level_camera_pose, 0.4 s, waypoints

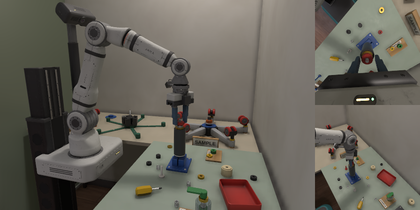R 91 262 865, -1 100 0, 80 1 59, 45. Camera 465, 0 22 98, 100 1 0
R523566466499600500580501559045

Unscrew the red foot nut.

R523565466499600500596501471045
